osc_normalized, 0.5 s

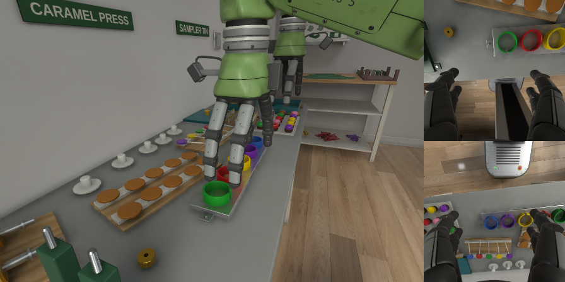R 366 -133 182, 0 0 -100, -3 100 0, 126, tips 18 -71 147, 18 71 147, -18 71 147, -18 -71 147. L 351 172 145, 0 0 -100, 3 -100 0, 126, tips 18 71 147, 18 -71 147, -18 -71 147, -18 71 147. Base. Camera 226 462 298, 49 -78 -39, -85 -52 -3

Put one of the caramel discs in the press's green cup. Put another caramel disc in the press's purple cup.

[0.190, 0.250, -0.119, -0.003, -0.003, 0.339, -0.44, 0.000, 0.074, 0.002, 0.000, -0.112, 0.002, 0.000, -0.112, 0.002, 0.000, 0.112, 0.002, 0.315, 0.092, -0.076, -0.004, 0.001, 0.342, -0.43, 0.000, -0.072, 0.002, 0.000, 0.113, 0.002, 0.000, 0.113, 0.002, 0.000, -0.113, 0.002, 0.000, 0.000, 0.000]
